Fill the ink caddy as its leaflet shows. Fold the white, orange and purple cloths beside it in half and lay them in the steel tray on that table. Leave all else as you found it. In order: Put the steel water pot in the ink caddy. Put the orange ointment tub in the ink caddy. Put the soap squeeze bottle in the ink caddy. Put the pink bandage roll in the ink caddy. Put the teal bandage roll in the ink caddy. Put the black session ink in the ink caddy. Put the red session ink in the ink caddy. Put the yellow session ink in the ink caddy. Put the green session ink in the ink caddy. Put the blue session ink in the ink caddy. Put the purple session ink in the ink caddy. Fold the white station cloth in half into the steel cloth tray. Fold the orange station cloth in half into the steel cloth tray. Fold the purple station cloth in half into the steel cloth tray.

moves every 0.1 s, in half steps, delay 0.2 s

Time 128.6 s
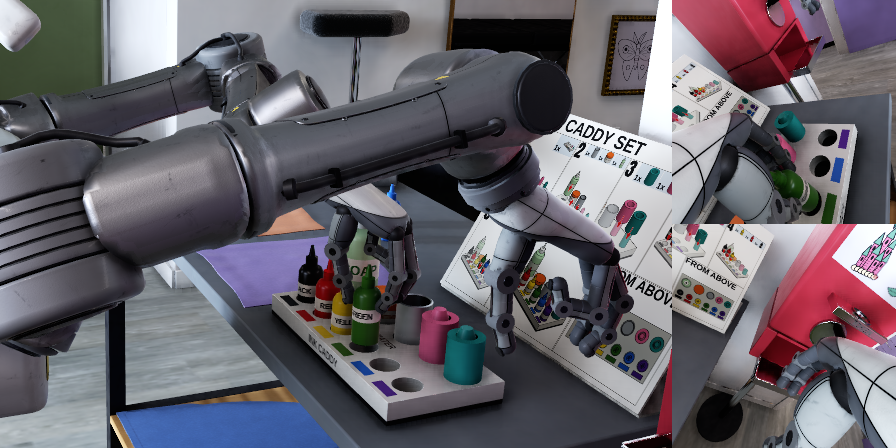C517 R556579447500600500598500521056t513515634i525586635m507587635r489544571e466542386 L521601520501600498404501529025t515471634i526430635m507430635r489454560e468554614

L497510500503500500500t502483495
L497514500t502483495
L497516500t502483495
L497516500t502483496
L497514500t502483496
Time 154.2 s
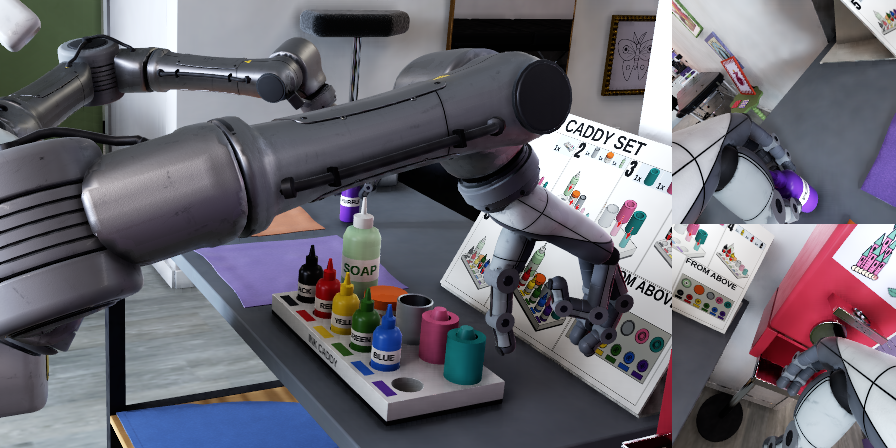C517 R556579447500600500598500521056t513515634i525586635m507587635r489544571e466542386 L515607661500600500400500496026t515471634i526430636m507429635r489455561e402565666

L504428475t501484495
L513436447500504500500t501484495
L521452423500506500500t501484496i499510497m499508497e538476486
L525472411502506501500t501484496e542478484
L526484406502506501500t501484496
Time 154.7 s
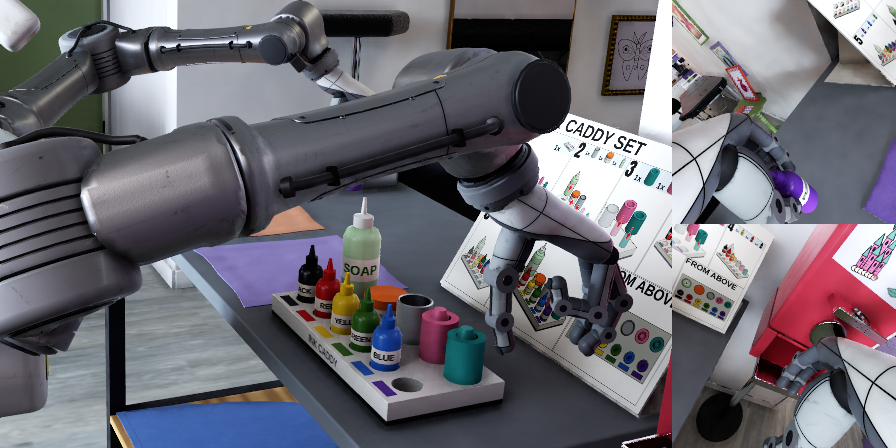C517 R556579447500600500598500521056t513515634i525586635m507587635r489544571e466542386 L516592655500600499400500497026t515471634i526430636m507429635r489453560e405560665

L525488404500508500500t501483495m500507497
L525488404498508499500t501483495
L525488404498508499500t501483495
L527488405498506499500t500483495
L527490405500506500500t500483495
